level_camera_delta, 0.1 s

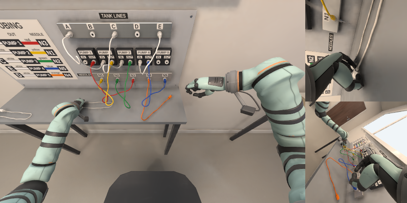R 149 281 273, -25 91 34, -91 -34 24, 0, tips 15 30 90, 16 48 91, 6 37 62. L -447 507 374, -50 85 18, -3 18 -98, 10, tips 13 -23 89, 15 -56 92, 6 -36 62. Base. Head 0 43. Camera 1368, 0 77 64, 100 0 0

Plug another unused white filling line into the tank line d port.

R500500500500500500500t500499500i500500500m500500499 L499502500500500500495t502497501i501504500m499499499 B500500500
